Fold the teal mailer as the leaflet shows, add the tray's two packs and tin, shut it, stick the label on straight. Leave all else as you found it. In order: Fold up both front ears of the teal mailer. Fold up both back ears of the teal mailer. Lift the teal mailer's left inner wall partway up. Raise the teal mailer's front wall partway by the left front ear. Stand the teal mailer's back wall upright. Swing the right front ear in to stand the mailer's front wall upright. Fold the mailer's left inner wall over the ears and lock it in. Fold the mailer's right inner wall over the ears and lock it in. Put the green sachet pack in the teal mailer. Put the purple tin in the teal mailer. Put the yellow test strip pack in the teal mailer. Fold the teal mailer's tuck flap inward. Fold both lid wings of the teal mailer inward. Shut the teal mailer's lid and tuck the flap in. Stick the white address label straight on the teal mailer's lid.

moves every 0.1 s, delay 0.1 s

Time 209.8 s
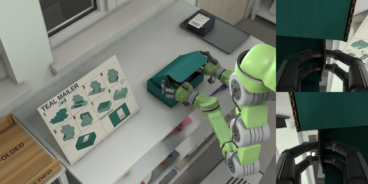C549 R568809571432500574426494433000t518490630i518505629m482507630r482493630e682795501 L530809531424500566435506425000t518510630i518495629m482493630r482508630e595795417

R502513497508499508500 L502511498507501509500
hold
L500500501
Li500514489r500483489
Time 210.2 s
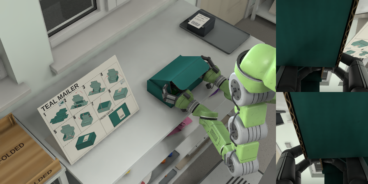C549 R569813569432486572428494431000t518491630i518505629m482507630r482492630e681796502 L531813530426486566432506426000t518509630i518495629m482493630r482508630e595795418

hold
Rt500505497i500489492m500489492r500514491 Lt500495497i500512491m500511492r500486491
R499501501500501499500t500502499i500495497m500496497r500506497 L498498501499499500500t500498499i500505497m500504497r500494497
R498501502499501498500t500499500i500501500m500501500r500500501 L498497502498499499500t500501500i500499500m500499500r500500501
R498499502498500497500t500499500r500499500 L497496502497499498500t500501500r500501500
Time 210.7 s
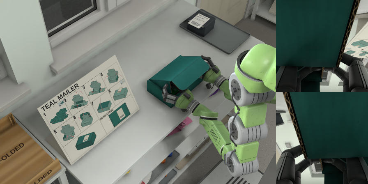C549 R569813569432487572428494431000t519490630i518505629m482506630r482492630e681796502 L531813530426487566433506426000t519510630i518495629m482494630r482509630e595795418

R499498502498500497500t500498500i500502500m500502500r500498500 L497495501497499497500t500502499i500498500m500498500r500501500
R499496503497501496500t500498500i500503500m500503500r500498499 L497494501497499497500i500497500m500497500r500502500
R500496502497501496500t500495500i500507500m500506500r500495499 L499495500496500497500t500505500i500493500m500494500r500505500
R507497495497500494500t500491500i500510501m500510500r500491500 L506497494494500497500t500509501i500490501m500490501r500509500
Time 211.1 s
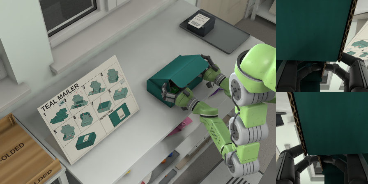C549 R568811570431494572428495431005t519487630i518508629m482509630r482489630e682795501 L530811531426493567433505426005t518513630i518492629m482491630r482511631e596795417

R515499488496500492500t500493500i500509501r500493500 L512499486492500496500t500509500i500491501m500492500
R521499488493501490500t500498500i500506501 L512498480490499493500t500503500r500504500
R523497493491502489500r500499500 L508497477489498491500t500498500
R522494505489504488500t500502500 L496495477488496488500m500499500
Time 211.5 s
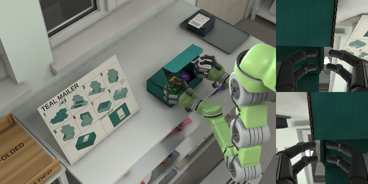C549 R575811566432509573427499432021t519480630i518518630m482518630r482481630e691792500 L534811524425509566434501425023t518521630i518482630m482482630r482519631e596791407

R522493517486506487500 L484493478487494485500
R519493523484505486500t500501500m500499500r500501500 L479491480488493483500t500502500i500497500m500496500r500503500
R515494524482504486500t500501500 L479489482489493482500
R511495525481503486500t500503500i500498500m500498500r500502500 L481487485489492480500i500497500r500502500
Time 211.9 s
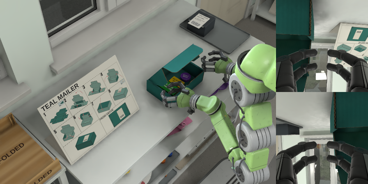C549 R584809574442537573422499438020t519482630i518518630m482518630r482482630e688791494 L527808514425536555441502419023t518520631i518481630m482480630r482520631e603790409

R501498528478498486500t500501500 L484483490491490476500t500507500i500493500m500494500r500506500
R490501532474494486500t500504498i500494497m500494497r500506497 L486479495493488473500t500502500i500498500m500498500r500502500
R482503534472491486500t500504500i500496500m500496500r500504500 L488475499494486471500t500506501i500494500m500494500r500506500
R479504534472490487500i500496501m500496501r500504501 L489474502495484469500t500501500i500499500m500499500r500501500
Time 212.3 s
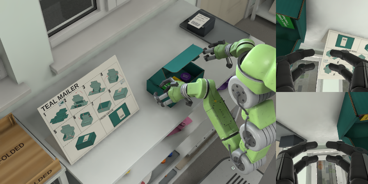C549 R584809586450569552424493436013t519485629i518514629m482514629r482486629e662795507 L521801510437567539456511411033t518525631i518476631m482476630r482524631e595792431

R479504534472489487500t500503501i500497502m500497502r500503502 L489473502495484469500t500506501i500493500m500494500r500506500
R482503532474490488500t500503501i500496501m500496501r500504501 L489472501495484471500t500501500i500499500m500499500r500501500
R490500518484494493500t500504500i500495500m500495500r500505500 L490474500495485474500t500505501i500494502m500494502r500506501
R498499504t500504500i500495500m500495500r500505500 L491477499496487477500t500507506i500490509m500490509r500510509
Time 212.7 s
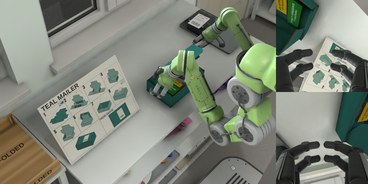C549 R575812600459590514431480430005t519489631i518510631m482510631r482490631e642786535 L517790510465591522484517403041t519529631i518471631m482472631r482528631e577779453

Rt500504500i500495500m500495500r500505500 L495481497498490482500t500512513i500489514m500489514r500511514
Rt500504500i500496500m500496500r500504500 L498487497500494490500t500514513i500485512m500485512r500515512
Rt500501499i500497498m500497498r500503498 Lt500516508i500483507m500483507r500517507
R500501499500500499500t500502498i500496497m500495497r500505497 L500499501500500500500t500516503i500481503m500481503r500519503
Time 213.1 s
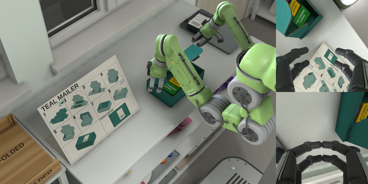C549 R576812600459591512432479430000t519493631i518506631m482506632r482493632e642786535 L515784509484597516500516401073t519544645i518455645m482455645r482545645e572766456

Ri500495497 Lt500514500i500486501m500486501r500514501
Ri500496498 Lt500510500
Lt500505500
hold
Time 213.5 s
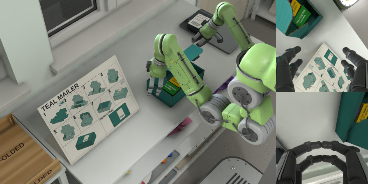C549 R575812600460591512432479430000t519493630i518506630m482506631r482494631e642786535 L515784510484597515500516401107t519561647i518439647m482439647r482561647e572766456

hold
R491503501495499502500m500496498r500504498 L508500505501492498500
R475510504488498504500 L518500513503478496500
R465513507484497505500m500497498 L524500519504469495500
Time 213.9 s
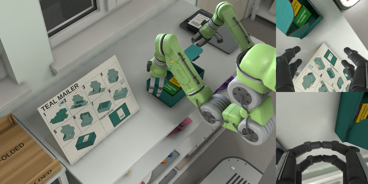C549 R572813600458591507433474431000t519493630i518506630m482506631r482494631e639784539 L517785511485598515510517402108t519562647i518438647m482438647r482562647e574765456

R463514507483497505500 L526500521505467494500
R463513505483497506500t500501499i500497498r500503498 L531500527505469495500e508493505
R463513501484496506500 L538500534505472495500
R466512493487496506500 L543499539504478496500
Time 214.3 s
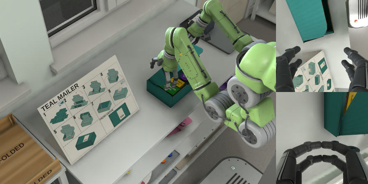C549 R556820602452586482439452437000t519493630i518505630m482506631r482494631e629775553 L530785523485598514555520419108t519562647i518438647m482438647r482562647e578761458

R472511484491496506500 L544498542502487498500
R477511478495496505500m500497498e494496502 L544499543501494499500e504502529
R479510477497496505500e495498498 L545499543t500499500e505504532
R484510479497496504500 L541503538501500499500t500497500i500502500m500502500r500498500
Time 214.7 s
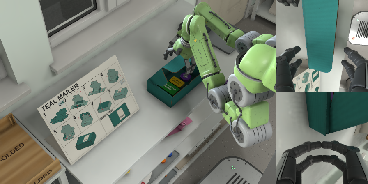C549 R543825595448579468447440440000t519493630i518505630m482506631r482494631e624772554 L549785541485598513569520431108t519562647i518438647m482438647r482562647e581759469

R490507483498497502500m500498498 L536511527499500497500t500493500i500508501m500508501r500492501
R494505485498499500500r500502498 L527519512497500496500t500499500i500499500m500499500r500501500
R495505485498499499500 L517525498497501495500t500495501i500508501m500508501r500492501
R497504489 L511529490496501494500t500496501i500508501m500508501r500493501
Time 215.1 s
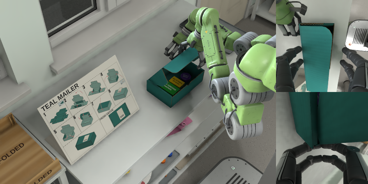C549 R539829588447576463450437441000t519493630i518505630m482507630r482494630e622773553 L563791551488599510570516431101t519558647i518440647m482441647r482558648e583759474

R499501495t500501499i500498499 L509530488495500494500
R500499498 L507522491496500496500t500496500i500506500m500506500r500495500
L504511495i500505500m500505500
L501502498500500499500t500496499i500505499m500505499r500496499
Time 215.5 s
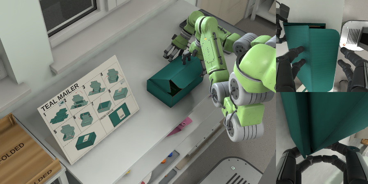C549 R538829586448577462450437440000t519492630i518505630m482506630r482494630e622773552 L567801547495600504571507430087t519552648i518449648m482449648r482550648e584762472

L500500499t500505499i500494499m500493499r500507499
Li500491498m500491498
Li500491499m500491499r500507499
Lm500496499
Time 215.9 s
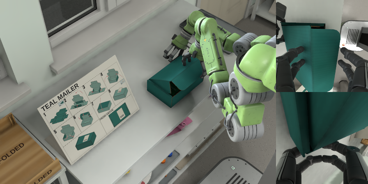C549 R538829586448577462450437440000t519492630i518505630m482506630r482494630e622773552 L567802547495600505571507430096t519555647i518444646m482444646r482555647e584762472

Li500499500m500499500
R500499498 L500499499i500502501m500502501
hold
Li500502500
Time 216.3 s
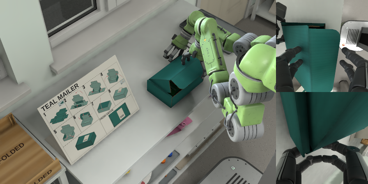C549 R538829586448577462450437440000t519492630i518505630m482506630r482494630e622773552 L567802547495600505571506430099t519556647i518442647m482442646r482556647e583762472

Li500502500m500502500
Re498491502 L499500500499500499500i500501500m500501500r500499500
L494501504496500496500t500495501i500507501m500507501r500493501
L490503508495501495500t500494500i500509501m500509501r500490501
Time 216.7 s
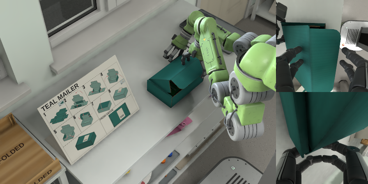C549 R538829586448577462450437440000t519492630i518505630m482506630r482494630e622771552 L565802548498600502571503430095t519555647i518444647m482444647r482554647e582760474

Rm500498499 L491509509500501500500t500494500i500509501m500509501
L491514508506500506500t500495500i500507500m500507500r500493500
L490515509508500508500t500496500i500505500m500506500r500493500
L488515510506500506500i500503500m500503500r500495500
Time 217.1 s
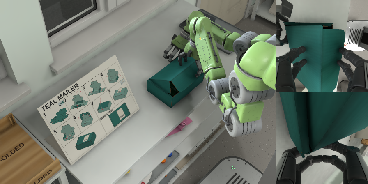C549 R538829586448577462450437440000t519492630i518505630m482506630r482494630e622771552 L561806553493600507570510430081t519549647i518453647m482453647r482549647e582764476

L486515513502500502500t500500499i500499500m500499500r500498500
Rr500502499 L485514513500500499500t500502500i500497500m500496500r500501500
R500500500 L489511509499500498500t500502500i500495500m500495500r500502500
L495506504498500498500t500498500i500499499m500499499r500498499
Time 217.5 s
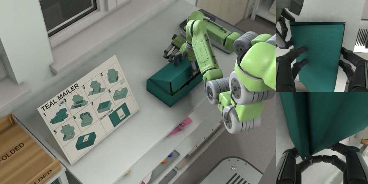C549 R538829586448577462450437441000t519492630i518506630m482506630r482494630e622771552 L556812558493600507570510430086t519552647i518450647m482450647r482552647e579765480

L499502500t500495500i500502500m500502500r500498500
L501502497t500489500i500511500m500510500r500490500
L503503496500500500500t500490500
L504505495t500492500m500510500
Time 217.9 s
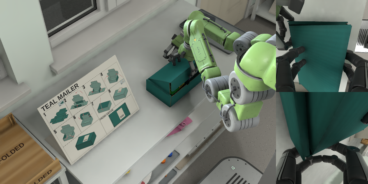C549 R538829586448577462450437441000t519492630i518506630m482506630r482494630e622771552 L556813558494600506570509429081t519548647i518451647m482451647r482548647e579765481

L507507492500500500500i500511500m500510500
L510509489
L511511488495500495500
L511513488490500490500
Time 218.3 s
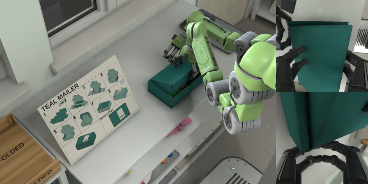C549 R538829586448577462450437440000t519492630i518506630m482506630r482494630e622771552 L559814555494600506570508430081t519547647i518451646m482450646r482547647e580766478

L508517491487500487500t500493500i500514500m500513500r500493500
L506520493486500486500t500492500i500518500m500518500r500492500
L505519494489500489500t500488500m500519501r500488500
Lt500486499i500522501m500522501r500485500
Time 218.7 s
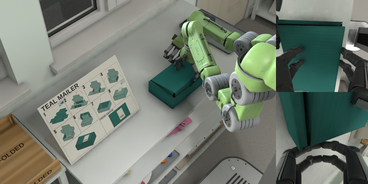C549 R538829586448577462450437440000t519492630i518506630m482506630r482494630e622771552 L561817553506600495571492430076t519545647i518453646m482452646r482546647e578762483

Lt500490499i500516500m500517500r500488499
Lt500493498i500513498m500517499r500489498
R501497499 L504507494t500507500i500491500m500499501r500507499
R501497500m500499499 L504506494497501497500r500510500
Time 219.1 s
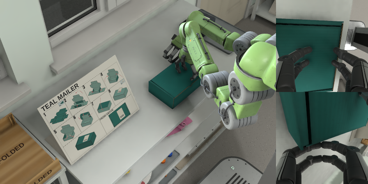C549 R538829586448577462450437441000t519492630i518506630m482506630r482494630e622771552 L560818553508599492570489430052t519536645i518468645m482461644r482534646e577761484

Rr500501499 Li500488500m500494502
Li500490501
Rm500498499 Li500491501m500496502
Rr500502499 L499500500500500500500i500491501
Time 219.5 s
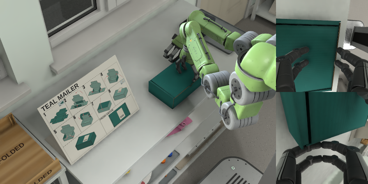C549 R538829586448577462450437440000t519492630i518506630m482507630r482493630e622771553 L561817553508599491570488429067t519543646i518460645m482458645r482543646e577761484

Rt500502499 Li500490501
hold
Lm500496501
hold
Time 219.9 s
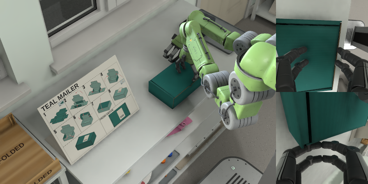C549 R538829586448577462450437440000t519493630i518506630m482507630r482493630e622771553 L561817553507599492570489429073t519543646i518455646m482457646r482543646e577761484

R502494504501502499500 L501498498500500500500
R507481518502506497500 L502487497502500502500i500497500
R511469525504508495500 L502480497504500503500i500502500m500499500
R514462517508505493500 L502486497i500505500m500502499
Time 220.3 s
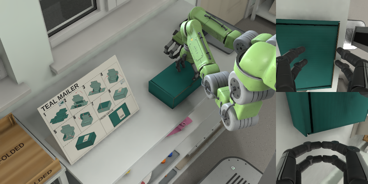C549 R541822593449580468444441442000t519493630i518506630m482507630r482493630e623770554 L561813553505600495570493429076t519543646i518451646m482454647r482543646e578760481

R516462504511502490500m500497499 Lm500503499
R521469496511500487500 L500499498
R525478491510499486500t500501499
R529484488510499486500r500503499
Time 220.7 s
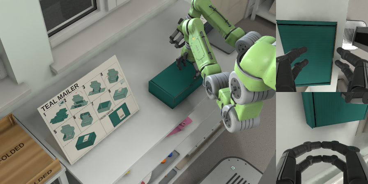C549 R550809594463591483434461435000t519493630i518506630m482506630r482493630e624770549 L561811552505600495570493429072t519543646i518456646m482456646r482543646e578760481

R531488485510498486500m500498499
R532490484509498485500
R527491486507499487500
R515495492504499493500r500502499
